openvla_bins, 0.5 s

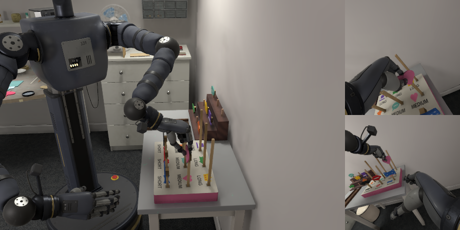R -224 235 844, 30 2 95, 95 5 -30, 96, tips 15 -12 123, 21 106 124, 4 106 125, -13 107 122, -28 104 102. L 47 121 921, 34 86 38, -94 33 9, 0, tips 16 -39 124, 16 -55 126, 7 -45 63, -10 -43 56, -22 -42 51. Base. Camera 719, -1 -89 -46

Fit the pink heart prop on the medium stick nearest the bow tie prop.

128 128 128 128 128 128 255 128 128 128 128 128 128 128 128 128 128 128 128 128 128 128 128 128 128 128 128 128 10 128 134 129 128 122 129 128 128 128 128 128 128 128 128 128 128 128 128
